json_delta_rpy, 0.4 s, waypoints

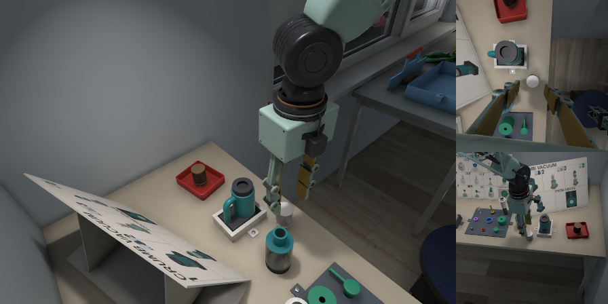R 738 -460 115, 0 -1 -100, -99 12 0, 72. Camera 1076 -194 608, -43 -64 -64, -79 61 -8

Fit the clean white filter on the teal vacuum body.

{"arm": {"position": {"x": -2.3, "y": -9.5, "z": -64.2}, "rotation": {"roll": 0.8, "pitch": -0.1, "yaw": 0.1}}}
